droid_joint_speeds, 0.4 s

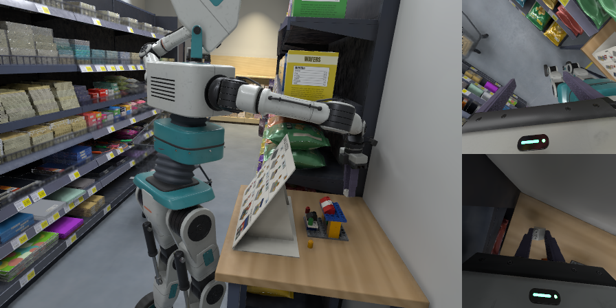R joints 78 60 -92 79 -97 74 -126, 518 -427 56, 7 -4 -100, -55 -83 0, 31. L joints 139 66 -91 121 133 -115 65, 270 279 409, 0 0 -100, 0 -100 0, 128. Torso joints 398. Base. Camera -581 -958 520, 63 72 -29, 76 -65 5

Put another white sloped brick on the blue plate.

[0.04, 0.59, 0.07, 0.70, -0.04, 0.19, 1.25, 1.00, 0.00, 0.00, 0.00, 0.00, 0.00, 0.00, 0.00, 0.00, 0.000, 0.000, 0.000, 0.000]
